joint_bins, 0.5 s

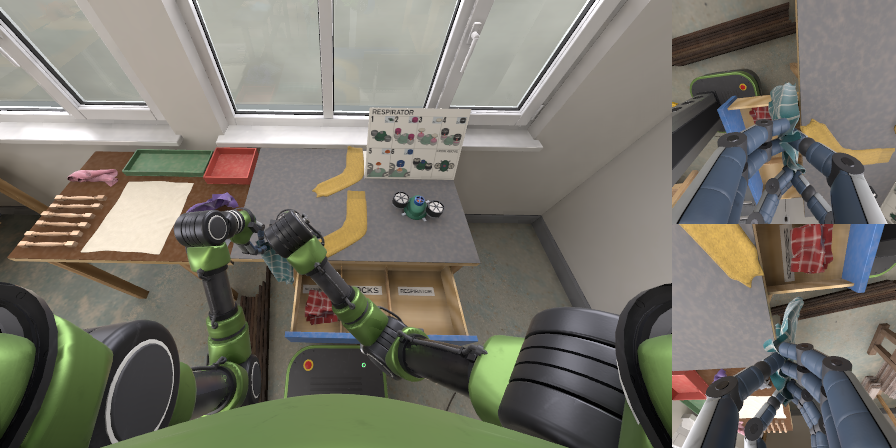R joints -50 13 116 -24 -90 -131, 430 157 972, 6 27 -96, -100 3 -5, 0, tips 0 -8 144, 12 3 146, -12 3 147. L joints 10 -5 139 21 -95 169, 430 227 968, 2 -14 -99, 98 -21 5, 0, tips 0 10 144, 12 -2 146, -12 -2 146. Torso joints 609. Base. Head 0 57. Camera 104 4 1601, 54 0 -84, 0 -100 0

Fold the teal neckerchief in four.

128 126 131 128 127 128 0 128 128 128 128 128 128 128 128 128 126 127 130 126 128 129 0 128 128 128 128 128 128 128 128 128 128 153 162 128 128 128
